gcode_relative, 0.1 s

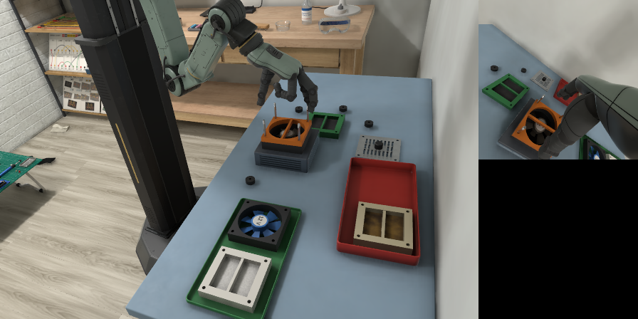R 511 -56 169, 1 0 -100, 99 14 1, 115, tips 19 -13 147, 30 120 151, 8 125 150, -13 48 79. Camera 876 -818 623, -46 66 -60, 86 50 -12

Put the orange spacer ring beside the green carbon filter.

G91 G1 X0.0 Y0.0 Z-6.0 A0.0 B0.0 C-0.3 S115.0
